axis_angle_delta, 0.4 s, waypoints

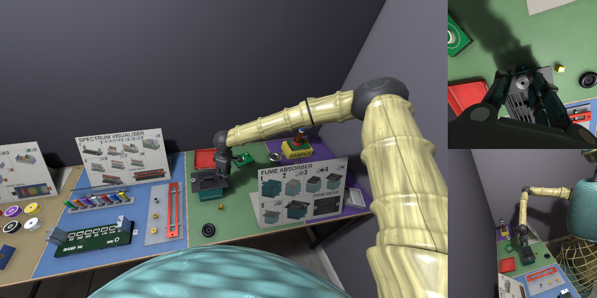R 644 59 134, 0 0 -100, -96 28 0, 36. Base. Head 6 46. Camera 131 8 849, 69 7 -72, 10 -99 0

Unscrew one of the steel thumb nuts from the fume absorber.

position: 0.0 0.0 0.0; rotation: 0.00 0.00 -1.00 47.8
base: 0.0 0.0 0.0
head: 0.1 0.0
